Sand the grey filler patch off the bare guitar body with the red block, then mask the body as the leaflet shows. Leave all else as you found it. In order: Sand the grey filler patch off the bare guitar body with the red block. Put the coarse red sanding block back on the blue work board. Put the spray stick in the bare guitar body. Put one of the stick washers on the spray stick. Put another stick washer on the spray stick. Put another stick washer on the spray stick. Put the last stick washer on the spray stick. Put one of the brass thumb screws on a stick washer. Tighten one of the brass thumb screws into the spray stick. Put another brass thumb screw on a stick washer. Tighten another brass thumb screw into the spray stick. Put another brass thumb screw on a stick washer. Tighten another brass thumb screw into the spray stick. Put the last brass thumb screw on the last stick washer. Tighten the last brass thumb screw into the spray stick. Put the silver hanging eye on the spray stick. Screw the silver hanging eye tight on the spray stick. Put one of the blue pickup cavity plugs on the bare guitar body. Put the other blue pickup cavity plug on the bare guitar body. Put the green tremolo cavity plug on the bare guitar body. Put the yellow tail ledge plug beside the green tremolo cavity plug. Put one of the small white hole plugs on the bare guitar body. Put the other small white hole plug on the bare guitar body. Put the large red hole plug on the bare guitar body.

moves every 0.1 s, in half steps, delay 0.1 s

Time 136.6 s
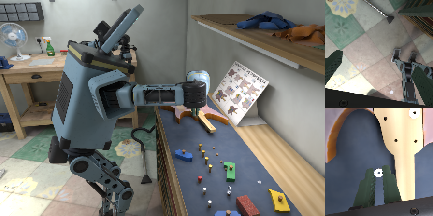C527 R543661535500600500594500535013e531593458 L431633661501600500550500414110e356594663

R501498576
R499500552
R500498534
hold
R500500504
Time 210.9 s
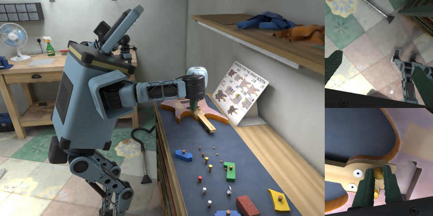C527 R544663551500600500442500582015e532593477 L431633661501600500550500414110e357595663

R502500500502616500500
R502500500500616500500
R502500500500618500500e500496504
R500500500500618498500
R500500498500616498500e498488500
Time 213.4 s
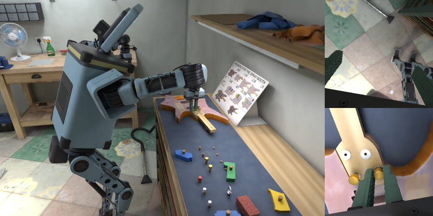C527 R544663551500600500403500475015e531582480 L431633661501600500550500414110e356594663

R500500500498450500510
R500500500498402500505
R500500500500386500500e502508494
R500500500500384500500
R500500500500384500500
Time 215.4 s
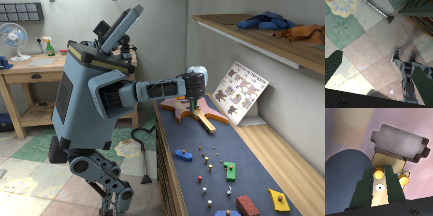C527 R544663551500600499560500580020e532591478 L431633661501600500550500414110e356594663

R500500500500382500500
R500502500498382500500e502508500
R502498500498384500500
R500498500500384500500e500500498
R500498500500384500500
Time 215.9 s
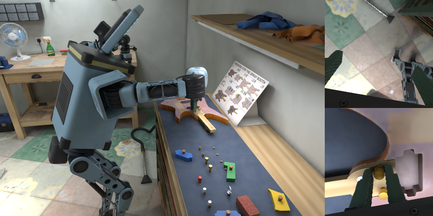C527 R544663551500600499457501590020e533593477 L431634661500600500550500414110e357595663

R500502500500392500500
R500504500498432502500
R500500500500476500500
hold
R500498500500500500500
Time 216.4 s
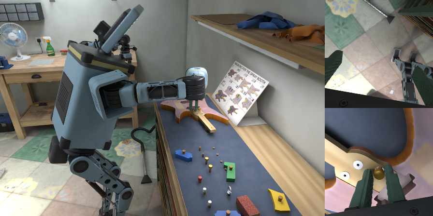C527 R544663551500600499408500539020e533594477 L431633661501600500550500414110e356594663

hold
R500500500
R500500500500508500480
R500500500500544500500e500492502
R500500500500586500500
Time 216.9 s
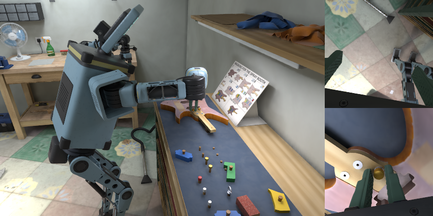C527 R544663551500600500408500540016e533594477 L431633661501600500550500414110e356594663

R500500500502604500500e500494502
R500500500502608500500
R500500500500608500500e498490500
R500500498500608500500
R500500498500608500500
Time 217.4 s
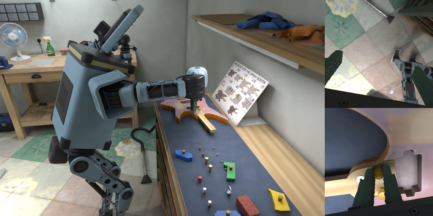C527 R544663551500600500465500594015e532592477 L431633661501600500550500414110e356594663

R500500498500608500500e500496500
R500500498500608500500
R500500498500608500500e500494504
R500500498500610498500
R500500498500610498500e498488500
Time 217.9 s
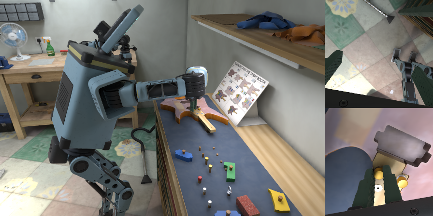C527 R544663551500600500568500573015e532591478 L431633661501600500550500414110e356595663

R500500498500608500500
R500500498500608500500
R500500498500608500500e500494502
R500500498500608500500
R500500498502608500500e498488498
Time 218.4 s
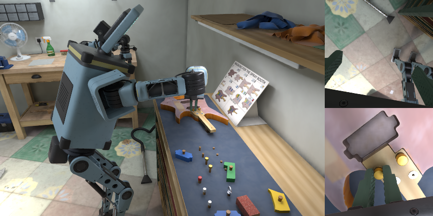C527 R544663551500600500598500481015e532589478 L431633661501600500550500414110e356595663

R500500498502608500500
R500500498500608500500
R500500500500606500500e498488504
R502500500500594498500
R502500500500576498500
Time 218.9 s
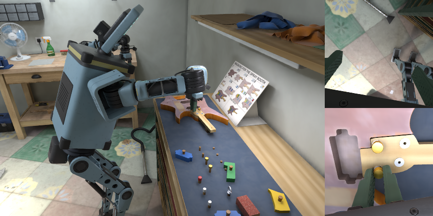C527 R544663551500600500538500407015e532587479 L431633661501600500550500414110e356595663

R500500498500556500500
R500500498500538500500
R500500498500526500500
R500500498500518500500
hold
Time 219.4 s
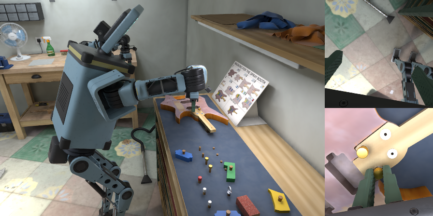C527 R544663551500600500493500400014e532586479 L431633661501600500550500414110e356595663

hold
R502500498500500500510
R502500498500500500508
R500500500
hold
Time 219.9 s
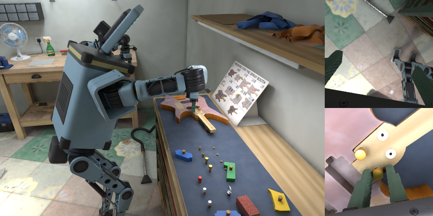C527 R544663551500600500487500401022e532586478 L431633661501600500550500414110e356595663

hold
hold
hold
R500480494500500500503
R500462484498498500500
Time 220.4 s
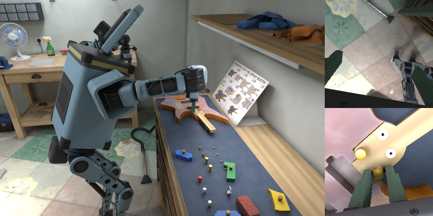C527 R544663551500600500487500401022e532586479 L431633661501600500550500414110e356595663

R501464458500482500500e495476456
R501480432500464500500
R503490412500454500500
R503498402498448502500
R505496400498446500500
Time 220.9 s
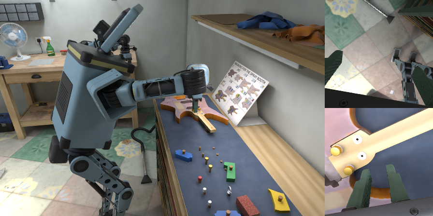C527 R544656535500600500514500401025e530583464 L431633661501600500550500414110e356594663

R503498398498446500500
R501500396498446500500
R501500396498448502500e463514407
R503500398498448500500e457518411
R501500398498446500500e453524415
